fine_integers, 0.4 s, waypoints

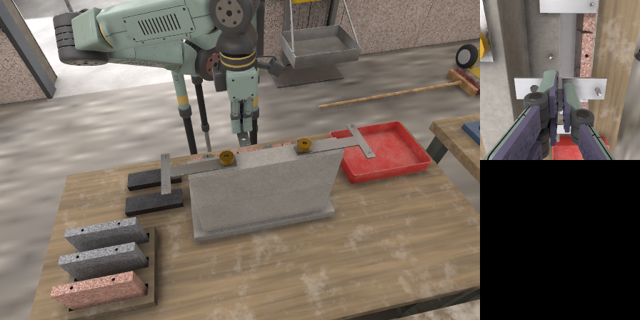R 558 139 290, 0 0 -100, -96 -27 0, 3. Base. Camera 1032 191 711, -66 -8 -75, -8 100 -4
55839,13914,29005,24983,-19026,-45,317,0,0,0

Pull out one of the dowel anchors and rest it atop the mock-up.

61700,15887,29505,25044,-18978,11,0,-2,-15,-1
